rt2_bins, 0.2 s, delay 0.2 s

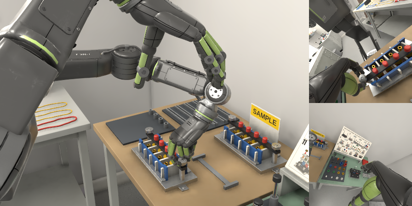R 424 -221 1334, 0 0 -100, 100 0 0, 96, tips 15 -12 123, 21 106 124, 4 106 125, -13 107 122, -28 104 102. L 496 135 937, 1 -1 -100, 94 35 0, 19, tips 15 -31 124, 25 -65 125, 6 -64 125, -10 -43 57, -22 -41 51. Base. Camera 345 -738 1542, 7 90 -43, 99 -10 -3

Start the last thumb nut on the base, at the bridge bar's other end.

0 128 128 128 128 128 128 0 128 128 128 128 128 128 128 128 128 128 128 128 128 128 128 128 129 128 128 128 128 244 129 134 130 129 125 129 128 123 130 128 128 128 128 128 128 128 128 128
